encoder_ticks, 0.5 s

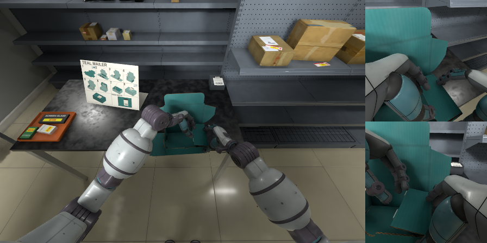R joints 11 32 -19 122 18 -46 50, 567 -128 808, 22 50 -84, 98 -13 18, 106, tips 21 -5 153, 30 121 155, 6 121 155. L joints 35 21 -31 115 36 -74 45, 585 -47 869, -21 -52 -83, -97 18 13, 36, tips 22 -29 154, 30 -86 155, 6 -86 154. Torso joints 510. Base. Head 0 52. Camera 168 1 1474, 62 0 -78, 0 -100 0
2171,2415,1837,3437,2255,1528,2620,106,21,-5,153,30,121,155,6,121,155,2441,2282,1693,3362,2455,1200,2555,36,22,-29,154,30,-86,155,6,-86,154,510,0,0,2048,2048,2636

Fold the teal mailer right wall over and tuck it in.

2187,2418,1825,3423,2278,1492,2622,91,22,-5,153,24,99,157,8,121,154,2431,2254,1678,3314,2410,1243,2559,37,22,-29,154,30,-86,154,6,-86,154,509,0,0,2048,2048,2636
